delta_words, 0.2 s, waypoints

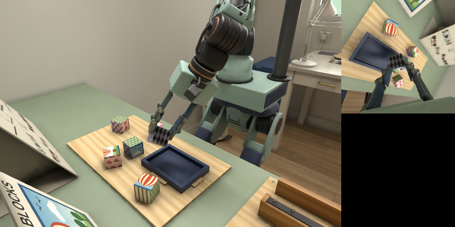R -27 324 540, -49 86 11, -87 -48 -12, 44. Base. Camera 453, -1 46 89, 100 2 0

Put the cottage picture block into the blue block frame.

R right 18 near 7 tipaway 7 ccw 5 tipright 1 close 12 B500500500
